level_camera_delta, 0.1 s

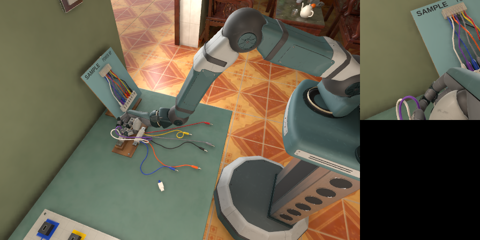R -223 641 450, -72 44 -54, -63 -8 77, 0, tips 20 39 104, 19 52 106, 7 45 63. Base. Camera 704, 1 78 62, 100 -1 0

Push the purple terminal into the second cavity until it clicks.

R501511499499500499500t502523485i505478483m500500500 B500500500
